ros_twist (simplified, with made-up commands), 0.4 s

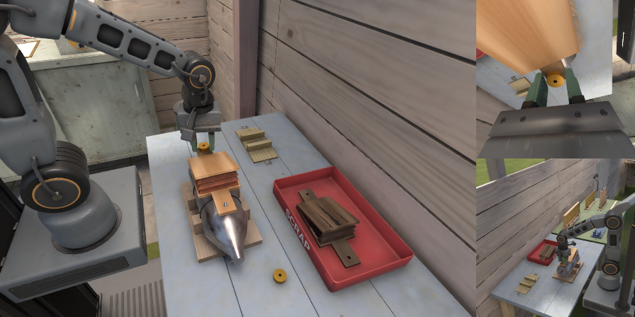R 375 50 164, 0 0 -100, -97 25 0, 33. Camera 290 -488 564, 24 73 -64, 95 -32 -1

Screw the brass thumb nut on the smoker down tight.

twist: {linear: {x: 0.000, y: -0.001, z: 0.001}, angular: {x: 0.00, y: 0.00, z: 2.09}}
gripper: {position: 0.033}
